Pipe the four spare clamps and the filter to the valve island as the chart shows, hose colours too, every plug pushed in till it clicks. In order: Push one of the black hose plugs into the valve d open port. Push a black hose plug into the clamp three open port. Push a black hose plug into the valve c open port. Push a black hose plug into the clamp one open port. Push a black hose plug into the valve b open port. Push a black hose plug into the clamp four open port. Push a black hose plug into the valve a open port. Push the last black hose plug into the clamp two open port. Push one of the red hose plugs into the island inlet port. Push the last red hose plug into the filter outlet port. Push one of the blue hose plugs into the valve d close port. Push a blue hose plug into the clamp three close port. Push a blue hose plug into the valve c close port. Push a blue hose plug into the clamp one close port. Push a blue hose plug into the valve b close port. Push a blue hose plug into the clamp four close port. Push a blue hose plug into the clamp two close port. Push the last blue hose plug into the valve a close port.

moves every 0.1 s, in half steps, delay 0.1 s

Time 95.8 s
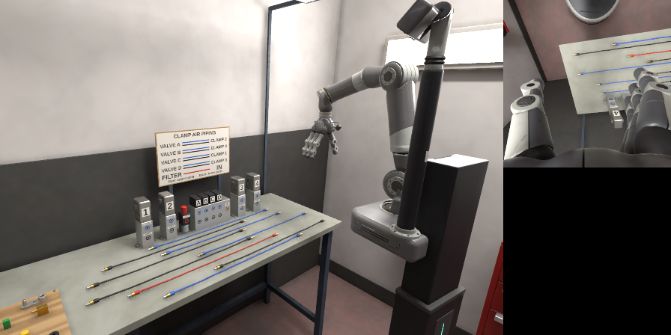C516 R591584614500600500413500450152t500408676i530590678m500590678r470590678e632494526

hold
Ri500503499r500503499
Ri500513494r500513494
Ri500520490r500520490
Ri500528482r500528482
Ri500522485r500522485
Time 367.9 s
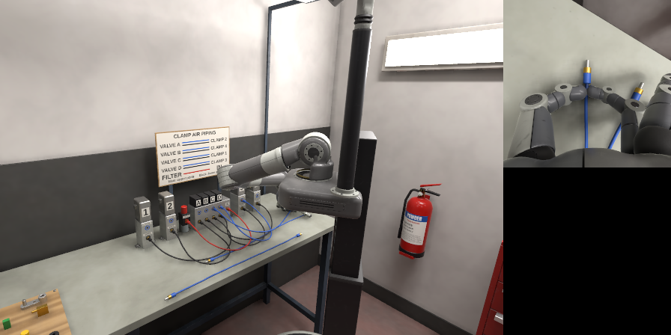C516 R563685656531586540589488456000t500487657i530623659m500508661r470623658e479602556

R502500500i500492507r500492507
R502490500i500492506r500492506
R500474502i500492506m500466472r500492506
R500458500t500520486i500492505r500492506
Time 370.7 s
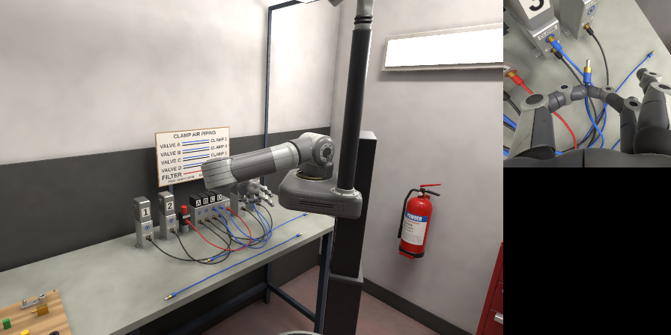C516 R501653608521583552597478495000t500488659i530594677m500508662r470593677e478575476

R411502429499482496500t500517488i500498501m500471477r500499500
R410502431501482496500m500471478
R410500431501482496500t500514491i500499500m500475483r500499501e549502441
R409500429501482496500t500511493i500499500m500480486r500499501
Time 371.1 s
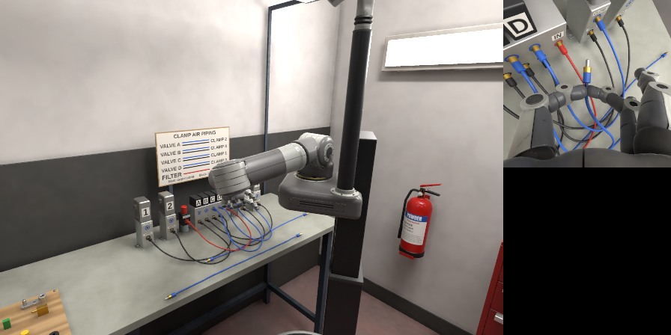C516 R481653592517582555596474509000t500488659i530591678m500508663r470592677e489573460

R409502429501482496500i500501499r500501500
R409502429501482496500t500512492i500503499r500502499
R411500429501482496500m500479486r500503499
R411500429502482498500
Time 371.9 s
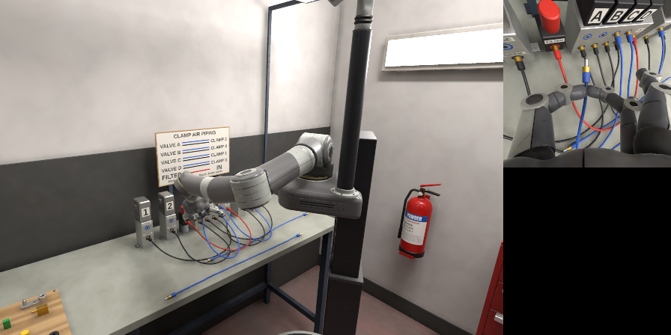C516 R440654560506579561588467533000t500487659i530594676m500508663r470594677e502576448

R411500429502482498500e504510499
R409500429502480498500t500513491m500478484
R410502431502480498500
R410502431502482498500t500515490m500475482
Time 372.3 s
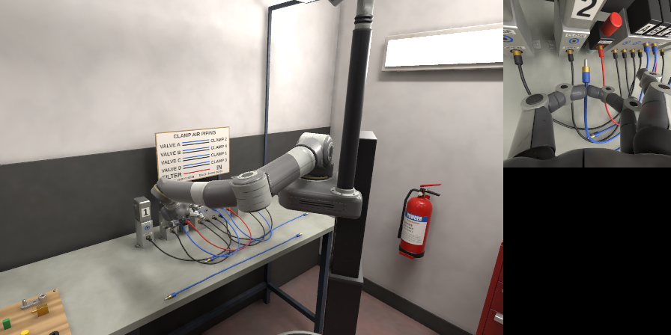C516 R419654544499578563582464545000t500487659i530595676m500508663r470594677e501578449

R412508441502484500500t500517488m500472478
R413520455502484500500t500519486m500469475
R428530480502488500500t500521485m500467472
R454536506500494500500t500523483m500464469
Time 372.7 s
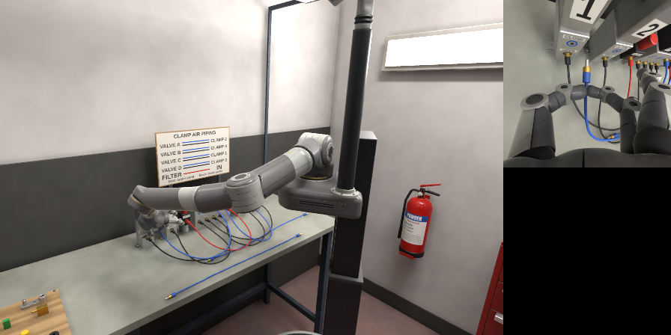C516 R401657534494576565576461552000t500487659i530594676m500508663r470594677e495582456

R479528515
R494512509
Rt500522484i500499500m500466471
Rt500519487i500496501m500470476r500497501
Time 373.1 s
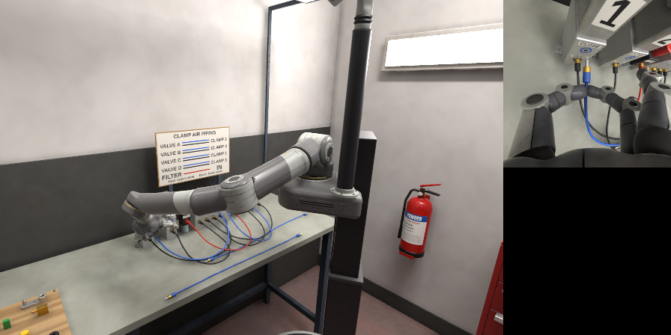C516 R398661536493576564575462553000t500488659i530594676m500508663r470594677e492584459

R500500502t500515489i500493503m500474481r500494502
Rt500512492i500495502m500479486
Ri500499500r500499500
R500500502i500503499r500503499
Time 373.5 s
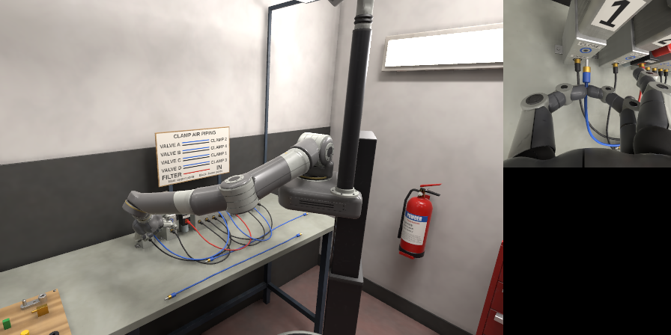C516 R398661536493576564575462553000t500487659i530588679m500508663r470589678e493584459

Ri500505498
Rr500504499
hold
Ri500502499
R500498502
R497498507498496498500
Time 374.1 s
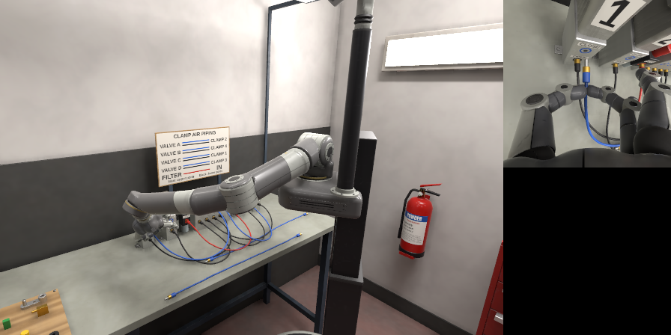C516 R398661536493576564575462553000t500487659i530593677m500508663r470594677e492584459

R492496512495494497500
R489496515495496497500
R489500515498498498500
R489500515
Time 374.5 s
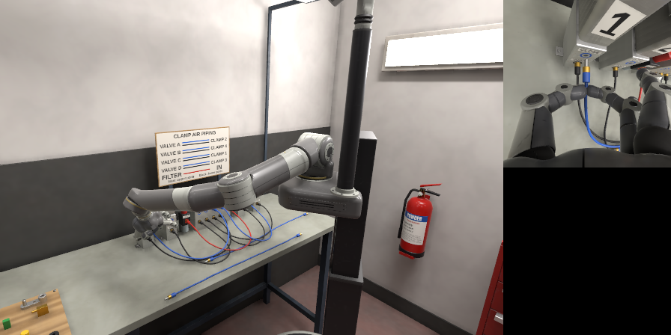C516 R396661539493578562573462557000t500487659i530594676m500508663r470594677e490582461

R491500514500502500500
R491498514500506500500
R490498519500506500500t500513491m500478484r500500499
R490498522500504500500t500515490m500474481
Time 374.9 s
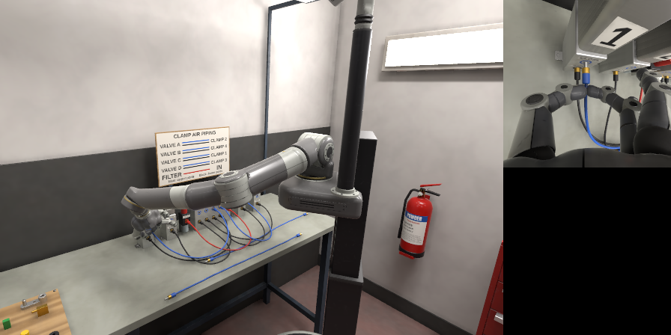C516 R394661541495578562574462555000t500487659i530594676m500508663r470594677e487582465

R493500526500504500500t500517488m500471478
R491498526t500519486m500469475r500501500
R489498527t500521485m500466472
R489498527t500523483m500464469
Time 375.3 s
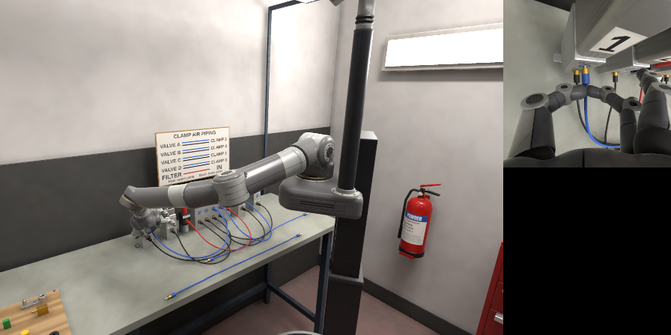C516 R393661542496579561575462554000t500488659i530594676m500508663r470595676e485582467

hold
R497498515
R500498508
R502498502
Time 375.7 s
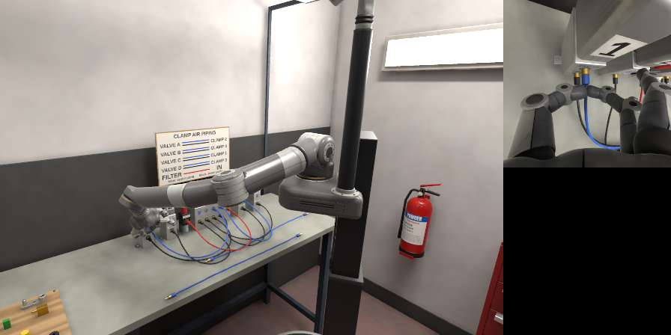C516 R393661543496579562575462554000t500488659i530594676m500508662r470595676e485582467

R505498495
R503500495
R502500500
R502498498
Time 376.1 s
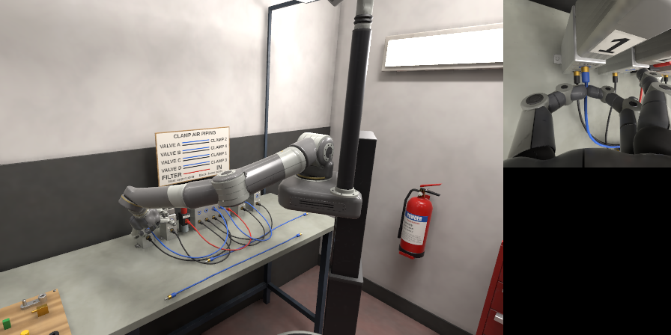C516 R393661542496578562575462553000t500488659i530594676m500508663r470595676e486582466

Rt500520486i500498501m500468474r500498501
Rt500517488i500496502m500472478r500495502
Rt500516489i500498501m500474480r500497501
Rt500510492i500507497m500482486r500507497
R502500500t500500496i500517491m500498493r500520489
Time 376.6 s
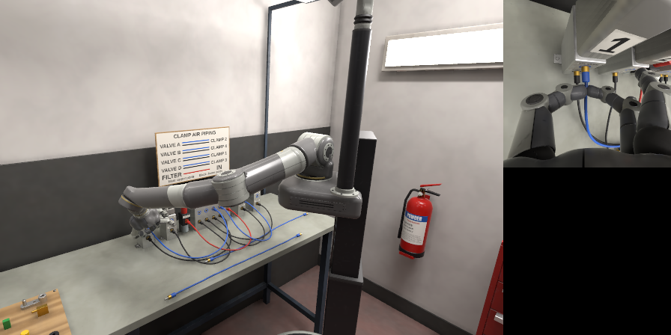C516 R393661542496578562575462553000t500487659i530592677m500508663r470591678e486582466

Rt500492499i500522488m500509497r500528483
Rt500492499i500518489m500511498
Rt500492500i500516489m500512500r500514490
Rt500496500i500513490m500506501r500509493
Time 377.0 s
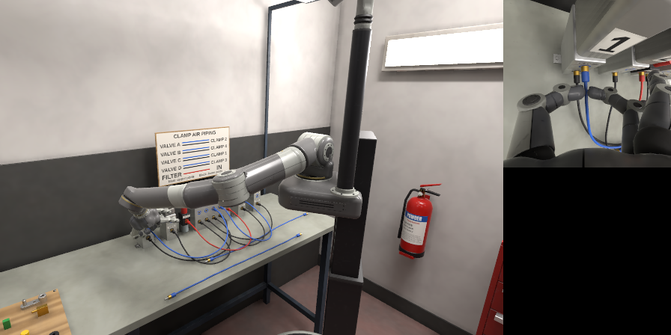C516 R393661542496578562575462553011t500481658i530614666m500516660r470618662e486582466

hold
hold
hold
hold
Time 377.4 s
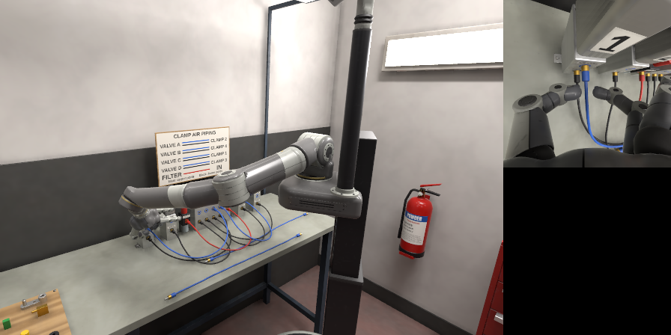C516 R393661542496578562575462553018t500479658i530625657m500520660r470625657e486582466

hold
R500498498
R502486489
R507472476
R527466462500502500500
R551468461500506500500
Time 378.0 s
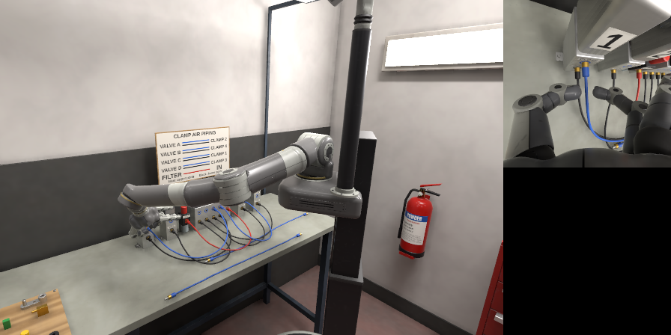C516 R396656537496579562576462553018t500479658i530625657m500519660r470625657e489579461

R581478495498514502500
R606490537498522502500
R613498560497526503500
R610500566497528503500
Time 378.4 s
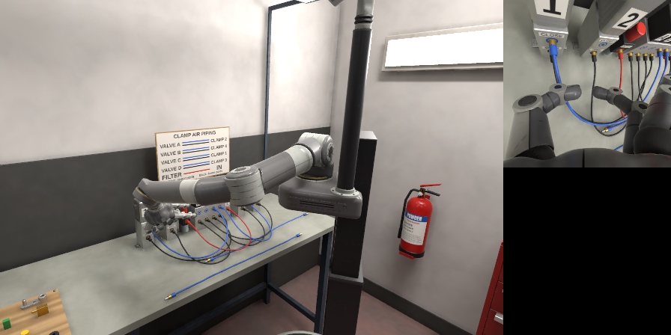C516 R417653542502580560583465543018t500479658i530625657m500519660r470625657e498574451

R609502569498528502500e512500489
R609502571498528502500e507502494
R611500568498530502500e500498500
R609498569498528502500e497498503
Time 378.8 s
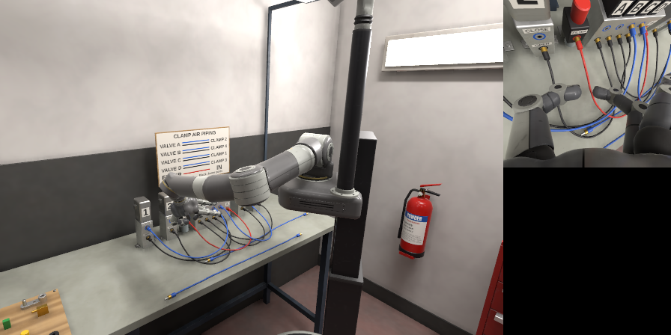C516 R442653557512581557592469525018t500479658i530625657m500519660r470625657e501573449

R609500569498528502500e491496506
R609500569500528502500
R609500569500528502500
R609500569498528502500
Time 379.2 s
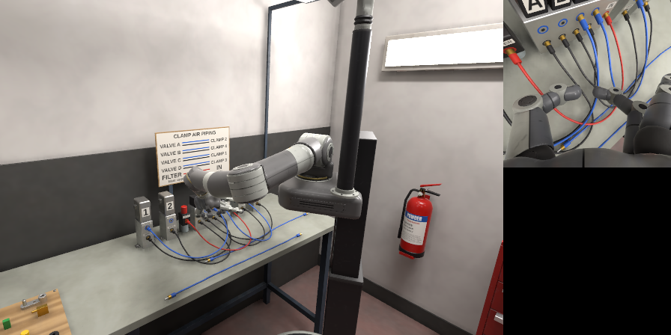C516 R467653572522582553596472505018t500479658i530625657m500519660r470625657e498572451

R608500567499528504500
R608500567501526504500
R608500567501526504500e459508546
R609498569501528504500e452512555
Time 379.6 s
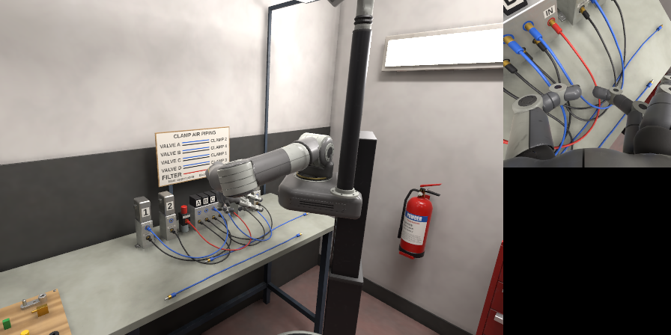C516 R491653587529583547596475485018t500479658i530625657m500519660r470625657e489572460

R608498567501528504500
R608500567501526504500
R606500567503526503500
R608500567503526503500
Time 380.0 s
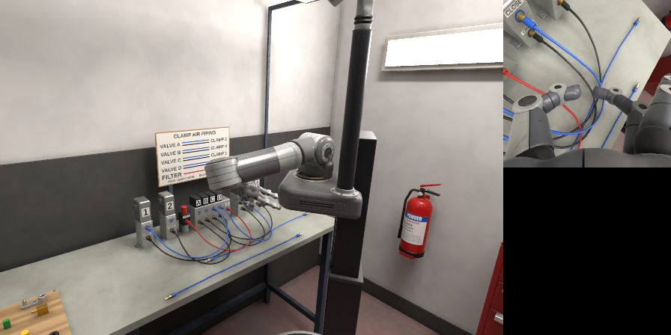C516 R516653602535584541591479465018t500479658i530625657m500519660r470625657e476573478

R608500567501526504500e451518617
R608498567501526504500e460524627
R608498567503526503500e469522633
R608500567505526503500
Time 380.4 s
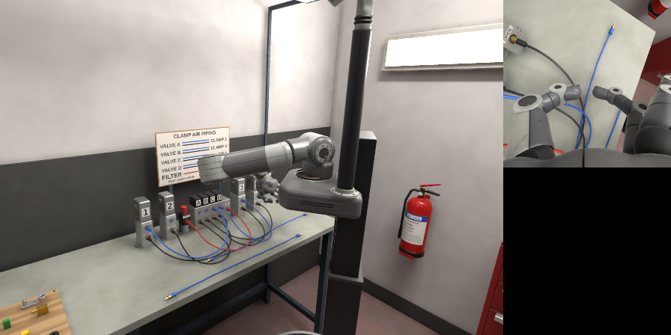C516 R540653617540585534583482447018t500479658i530625657m500519660r470625657e467577507

R606500567505526503500
R604504568503526503500
R602522566503526503500
R595544562505524503500e532548622
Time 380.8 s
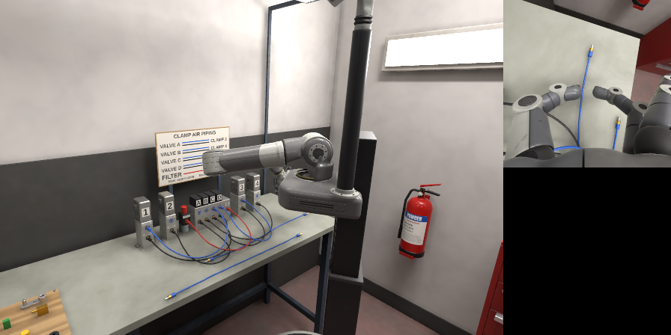C516 R564656631544586526571485431018t500479658i530625657m500519660r470625657e468581541

R576564547504518501500e539564588
R554572533502512502500
R535564521502508502500
R519548514504506499500
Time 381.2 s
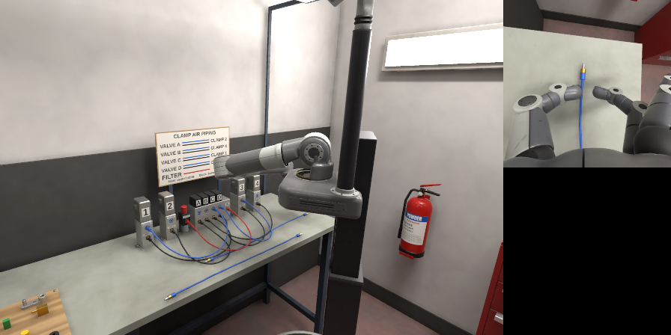C516 R578670640545586522562487423018t500479658i530625657m500519660r470625657e476593558

R508526509
hold
hold
hold
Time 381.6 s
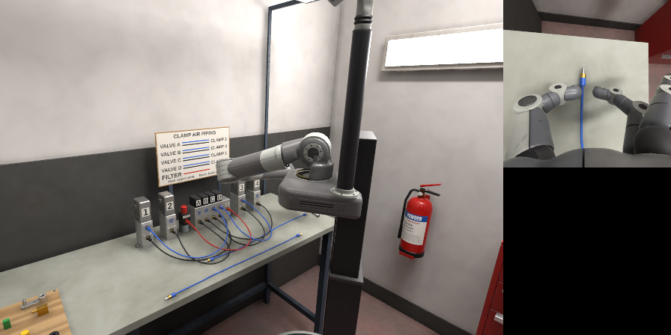C516 R579673641546586523561488422018t500479658i530625657m500519660r470625657e477595558

hold
hold
R498500498
hold
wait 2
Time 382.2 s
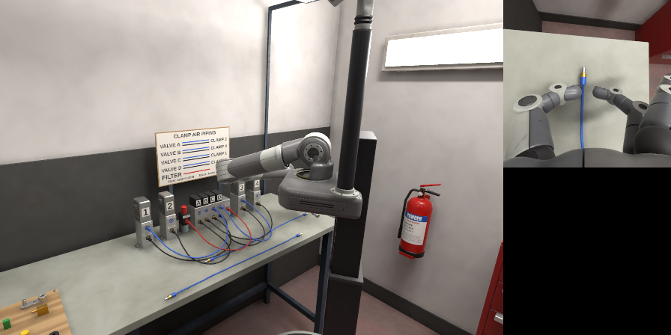C516 R579673640546586523561488422018t500479658i530625657m500519660r470625657e477595558

R498520500500502500500
R498542498500504500500
R498546498
R498540498500502500500e511528494
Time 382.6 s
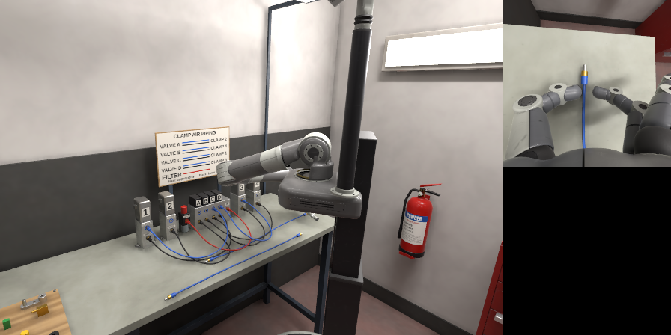C516 R579680640547586522560488421018t500479658i530625657m500519660r470625657e478599557

R498530500
R500522500
hold
R502506498
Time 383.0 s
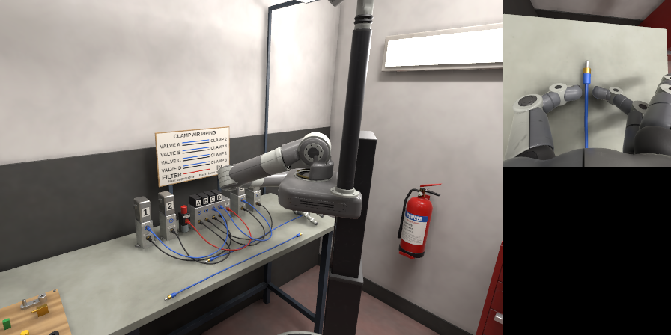C516 R578685641547586522559488420017t500479656i530625657m500519660r470625657e479602556

R502506498498500500500t500504501m500495500
hold
Rm500495500
Rt500503502m500495500
Rm500495500
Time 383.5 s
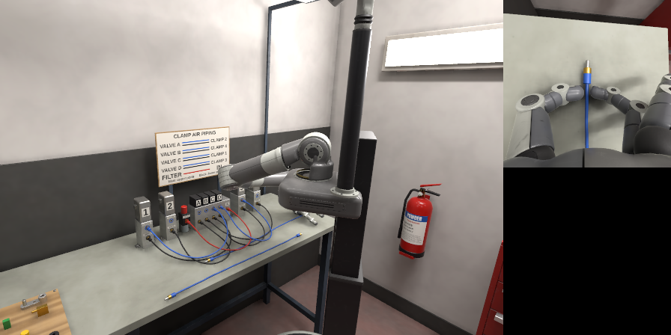C516 R578685641546586522559488420008t500483656i530625657m500515660r470625657e479602557

Rt500502502m500495500
Rt500502502m500495500
Rt500503501m500495500
Rt500503501m500494500
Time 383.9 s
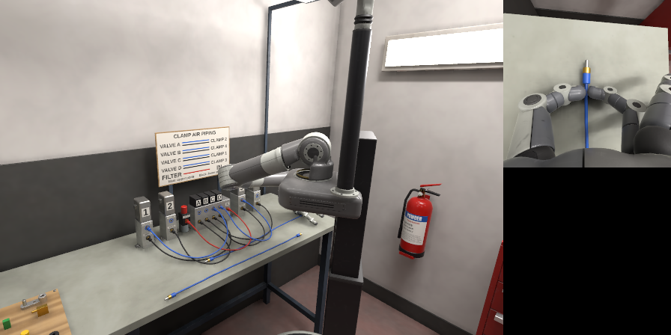C516 R578685641546586522559488420001t500486657i530625657m500510661r470625657e479602557

Rt500504501m500494499
Rt500503498i500499501m500492495r500499501
Rt500512493i500496503m500479485r500496503
Rt500519487i500492506m500469474r500492507
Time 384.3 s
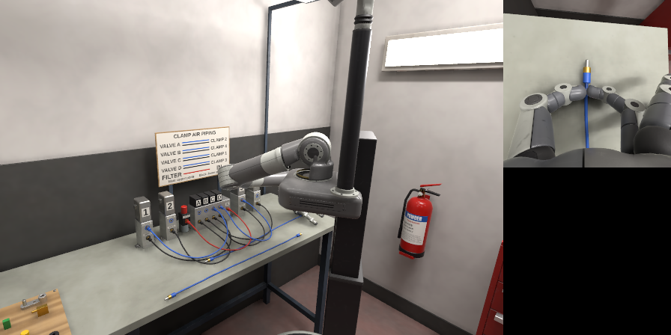C516 R578685641546586522559488420000t500487658i530625657m500509662r470625657e479602557

Rt500521486i500492507m500466472r500492506
R502500498i500492506r500492506
R502490498i500492506r500492506
R502474500i500491506r500492506
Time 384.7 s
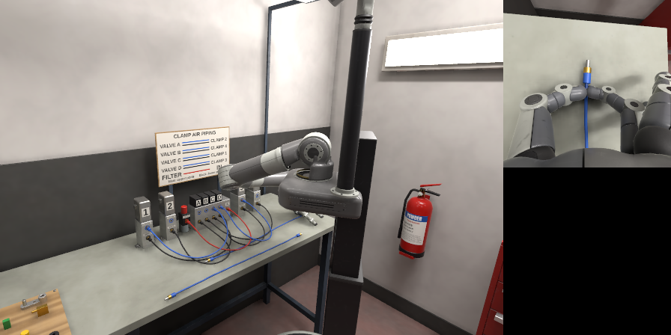C516 R578684640546586521559488420000t500487657i530615665m500508661r470616664e479601557

R500460500t500520487i500496503m500468474r500492505
R500454500t500517489i500499500m500472479r500492505
R500456500t500514491i500499500m500476483r500492505e492478502
R500470500t500511494i500499500m500481488r500492505
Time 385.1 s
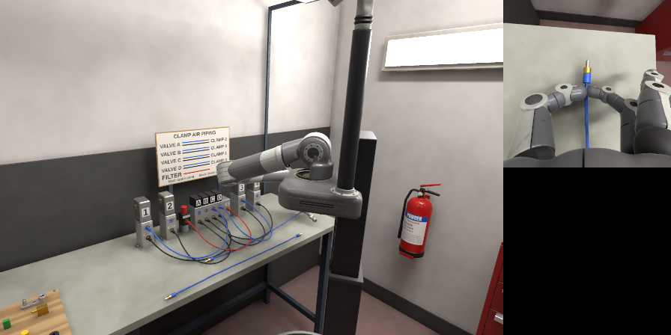C516 R578676640546586521559488420000t500487658i530605672m500508661r470606671e477596558

R502486500t500510494i500496502r500492505
Ri500495503r500495502
Rt500511493i500495502r500498501
hold
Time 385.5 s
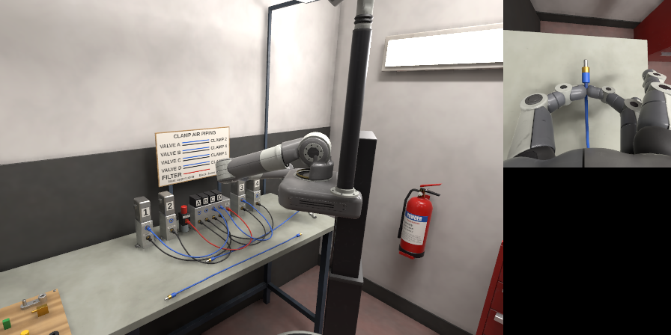C516 R579673640546586521559488420000t500487659i530601674m500508662r470598675e477595558

Rr500498500
Ri500497501r500499500
R510498510i500496502r500499500
R528496527500498500500r500498501
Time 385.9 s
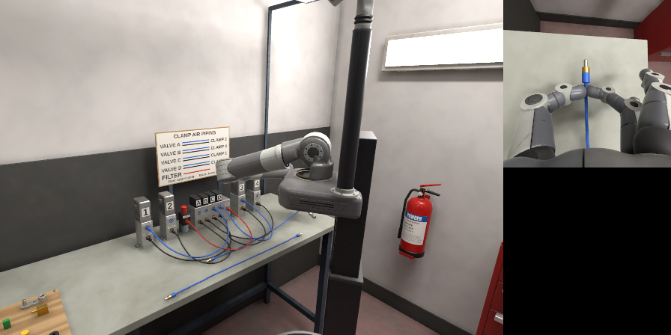C516 R579673640546586521559488420000t500487659i530597675m500508662r470597676e477595559

R548494541
R560492551500498500500i500499500
R565488556500496500500t500512492m500479486e544506572
R567486557t500514491m500476483
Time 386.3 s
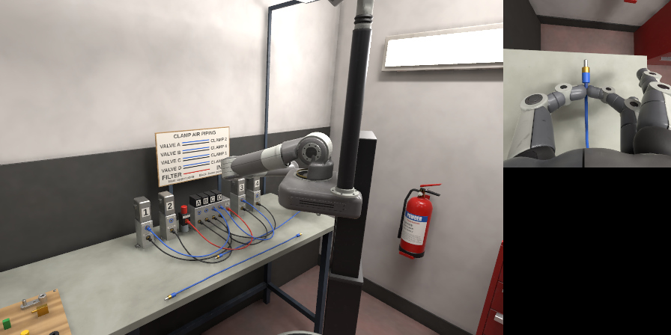C516 R590671650546586521561487421000t500487659i530594677m500508662r470595676e485595574

R565484556502496500500t500516489m500473480
R565480556t500518487m500471477
R563474556502498500500t500520486m500468474e552492561
R561472555502498500500r500499500e553490556
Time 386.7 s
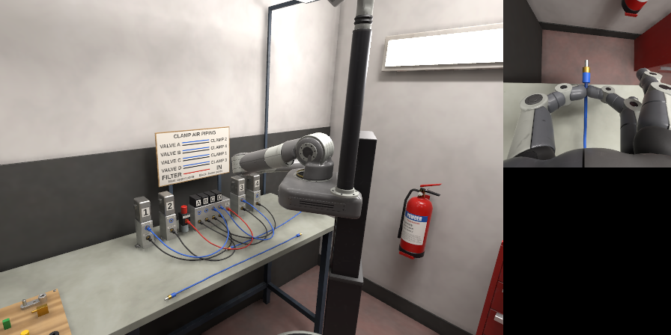C516 R605667663546586522562487423000t500487658i530594676m500508662r470595676e497593589

R560468553502498500500t500518488i500499501m500471478e552482554
R558464551502496500500t500515490i500496502m500476482r500496502e552480550
R550466543t500512492m500480486e546482541
R538470533i500498500r500499501e537484531
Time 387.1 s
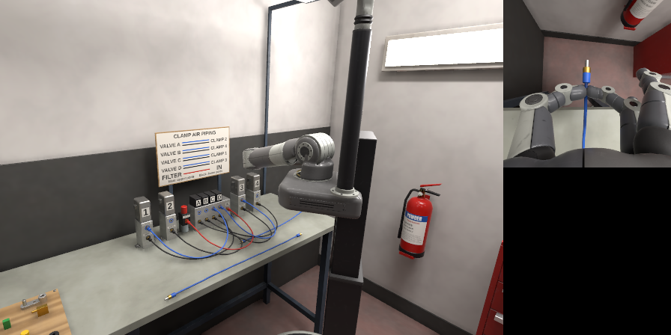C516 R618660675545586524564487424000t500487659i530592677m500508662r470593677e509589601

R523480522i500501500
R508492509t500512493i500502499m500481487r500502499
Ri500503499
Rr500502499
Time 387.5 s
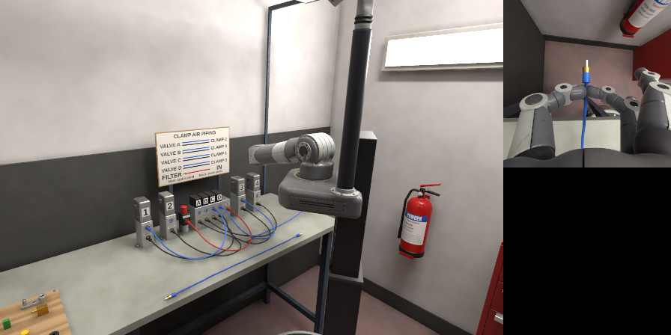C516 R622657679545586524564488424000t500487659i530592677m500508662r470592678e512588603

hold
Rr500501499
hold
R500502500
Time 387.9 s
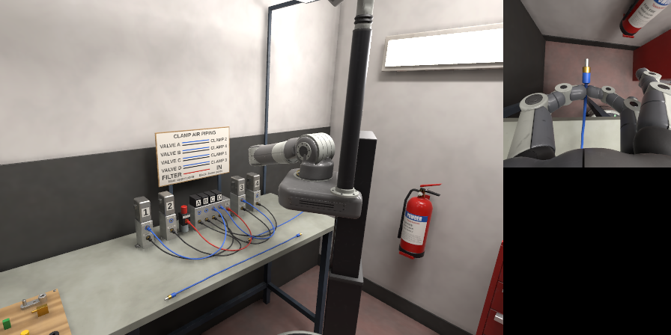C516 R622657678545586524564488424000t500487659i530594677m500508662r470594677e512588603

hold
hold
hold
hold
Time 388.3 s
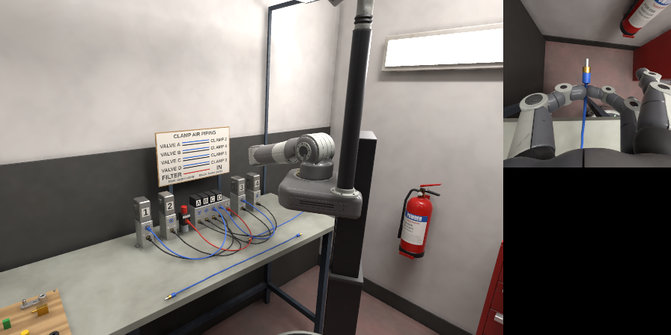C516 R622657678545586524564488424000t500487659i530594677m500508662r470594676e512588603

R517480515
R535458531
R548442545t500514491m500478484
R556432551t500512493m500481487e562462540
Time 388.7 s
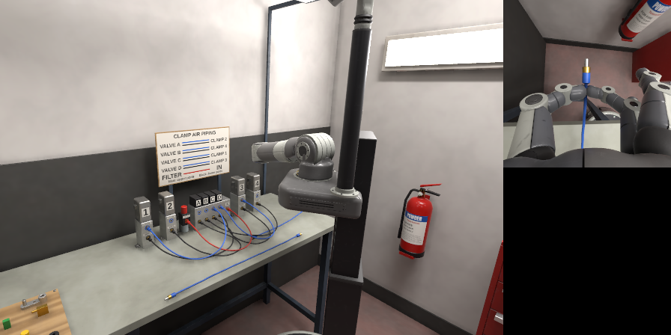C516 R629649685545586524564488424000t500487659i530594677m500508662r470594676e519582608

R554420552e563456538
R549414547e560452532
R537406541e550450524
R528400535502498500500e543442521
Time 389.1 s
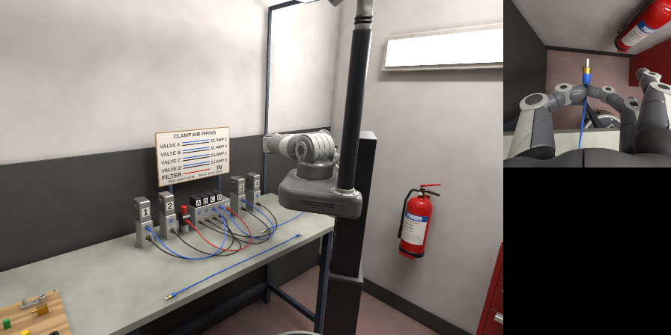C516 R640630695545586524564488424000t500487659i530594677m500508662r470594676e532572616

R518396527
R508392519500498500500
R497390513500498500500e513446503
R489392504500498500500e506450501
